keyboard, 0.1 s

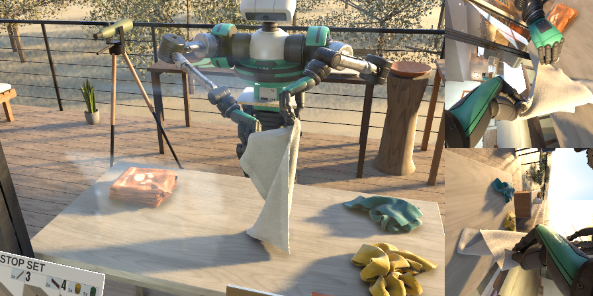R 71 646 1286, -2 70 -71, 100 1 -2, 0, tips 16 39 124, 22 51 126, 3 49 127, -13 47 122, -28 51 110. L 192 508 1188, -5 86 -51, 100 4 -4, 0, tips 17 -41 124, 22 -53 126, 3 -47 126, -12 -48 122, -27 -47 109. Base. Camera 1733, -2 45 89, 100 4 0

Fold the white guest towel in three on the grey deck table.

R> a10 r10 w1 i1 e1 little 0 -2 -1 L> a3 r4 s1 q1 j1
